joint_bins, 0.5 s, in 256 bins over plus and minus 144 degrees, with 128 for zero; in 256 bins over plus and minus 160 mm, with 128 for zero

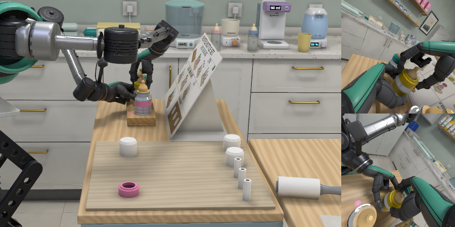R joints 91 42 -91 79 122 -69 -66, 520 -118 113, 1 0 -100, -11 99 0, 46, tips 15 17 124, 24 78 126, 6 77 125, -10 40 65, -21 39 58. L joints 88 -4 -122 91 -164 95 21, 515 -113 65, 80 -48 -36, -52 -86 0, 49, tips 14 -13 125, 24 -77 125, 6 -77 125, -10 -43 56, -22 -41 51. Torso joints 313. Base. Camera -542 -1703 642, 57 76 -32, 80 -59 2

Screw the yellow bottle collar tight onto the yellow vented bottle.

133 136 121 144 112 147 167 77 128 137 125 127 122 126 128 123 127 128 128 125 128 128 126 128 128 128 128 128 128 128 92 128 128 128 128 128 128 128 128 128 128 128 128 128 128 128 129 128 128 128
